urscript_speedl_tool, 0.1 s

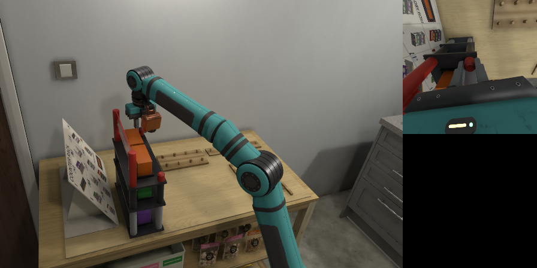R -177 698 1105, 0 100 0, 85 0 53, 24. Camera 985, 5 53 85, 100 -10 0

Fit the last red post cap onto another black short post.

speedl(in_tool([0.002, 0.002, 0.024, 0.00, 0.00, 0.00]), a=5)
rq_move(214)
